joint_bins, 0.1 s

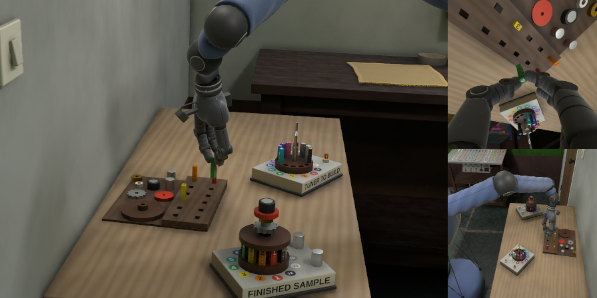R joints 118 1 -134 78 -74 37 -143, 840 -38 120, -12 -28 -95, 49 -85 19, 15, tips 0 -12 177, 15 11 178, -15 39 178. Torso joints 565. Base. Camera 789 1602 718, 2 -94 -33, -100 -3 4

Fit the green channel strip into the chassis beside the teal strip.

127 132 130 126 126 136 159 0 128 128 128 128 128 128 128 128 128 128 128 128 128
